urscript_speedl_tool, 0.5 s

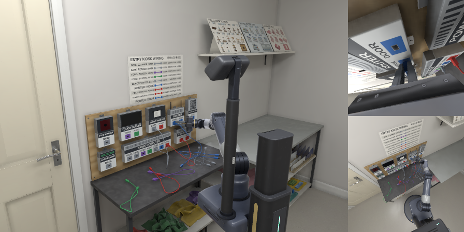R 20 572 1846, -100 0 5, 0 100 0, 11. Base. Camera 820, 0 27 96, 100 0 0

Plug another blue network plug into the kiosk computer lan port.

speedl(in_tool([-0.001, -0.001, 0.000, -0.01, 0.00, -0.01]), a=5)
rq_move(205)
set_base([0.000, 0.000, 0.000])
